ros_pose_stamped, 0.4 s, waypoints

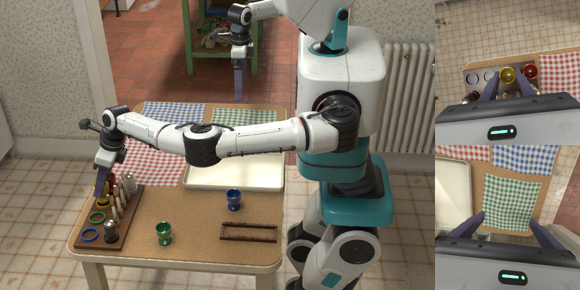R 331 -298 169, 0 0 -100, 0 -100 0, 128. L 694 167 83, 34 1 -94, 2 -100 0, 44. Base. Camera 157 1235 1017, 14 -80 -58, -99 -14 -5
right_pose: {position: {x: 0.3311, y: -0.2979, z: 0.1693}, orientation: {x: -1.000, y: 0.000, z: 0.000, w: 0.000}}
right_gripper: {position: 0.1280}
left_pose: {position: {x: 0.6940, y: 0.1668, z: 0.0825}, orientation: {x: -0.985, y: -0.008, z: -0.175, w: 0.002}}
left_gripper: {position: 0.0441}
base: {forward: 0.0000, left: 0.0000, turn_left: 0.000}

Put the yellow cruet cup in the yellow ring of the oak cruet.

left_pose: {position: {x: 0.6950, y: 0.1673, z: 0.0760}, orientation: {x: -0.985, y: -0.008, z: -0.175, w: 0.002}}
left_gripper: {position: 0.0393}
